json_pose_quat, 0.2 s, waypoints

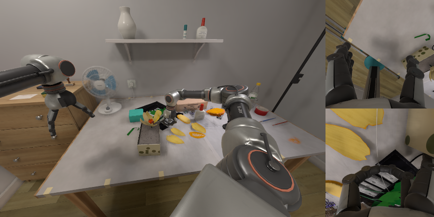R 527 -531 25, 6 5 -100, 69 72 8, 0, tips 0 -8 130, 23 96 134, 0 5 132, -23 96 134. L 668 -48 254, 0 0 -100, 0 -100 0, 126, tips 0 76 145, 23 -74 147, 0 -74 147, -23 -74 147. Base. Camera 114 -63 563, 60 -60 -53, -71 -71 0
{"right": {"position": [0.527, -0.531, 0.025], "rotation": [0.017, 0.373, 0.927, 0.036], "gripper": 0.000, "thumb": [0.000, -0.008, 0.130], "index": [0.023, 0.096, 0.134], "middle": [0.000, 0.005, 0.132], "ring": [-0.023, 0.096, 0.134]}, "left": {"position": [0.668, -0.048, 0.254], "rotation": [0.000, -1.000, 0.000, 0.001], "gripper": 0.126, "thumb": [0.000, 0.076, 0.145], "index": [0.023, -0.074, 0.147], "middle": [0.000, -0.074, 0.147], "ring": [-0.023, -0.074, 0.147]}, "base": [0.000, 0.000, 0.000]}

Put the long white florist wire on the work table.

{"right": {"position": [0.524, -0.534, 0.043], "thumb": [0.000, -0.004, 0.128], "index": [0.023, 0.089, 0.139], "middle": [0.000, -0.002, 0.128], "ring": [-0.023, 0.089, 0.139]}}
